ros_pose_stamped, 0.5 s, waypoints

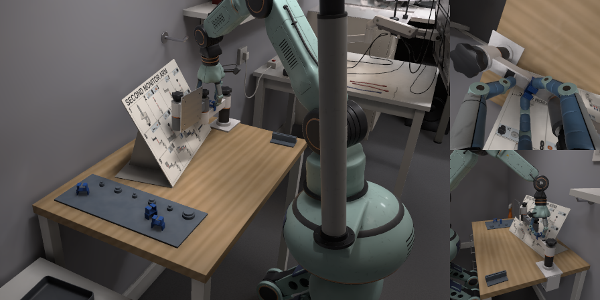R 464 -309 922, 0 -18 -98, 3 98 -18, 31, tips 0 -26 147, 20 11 145, -19 11 145. Base. Camera -214 1012 1529, 37 -79 -48, -89 -45 5
pose: {position: {x: 0.4640, y: -0.3088, z: 0.9218}, orientation: {x: 0.014, y: 0.996, z: -0.090, w: 0.000}}
gripper: {position: 0.0312}
thumb: {thumb_x: 0.0000, thumb_y: -0.0259, thumb_z: 0.1465}
index: {index_x: 0.0195, index_y: 0.0111, index_z: 0.1450}
middle: {middle_x: -0.0193, middle_y: 0.0115, middle_z: 0.1450}
base: {forward: 0.0000, left: 0.0000, turn_left: 0.000}

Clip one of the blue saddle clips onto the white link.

pose: {position: {x: 0.4640, y: -0.3087, z: 0.9218}, orientation: {x: 0.014, y: 0.996, z: -0.089, w: 0.000}}
gripper: {position: 0.0393}
thumb: {thumb_x: 0.0000, thumb_y: -0.0290, thumb_z: 0.1465}
index: {index_x: 0.0222, index_y: 0.0152, index_z: 0.1464}
middle: {middle_x: -0.0226, middle_y: 0.0150, middle_z: 0.1463}
base: {forward: -0.0001, left: 0.0002, turn_left: 0.000}
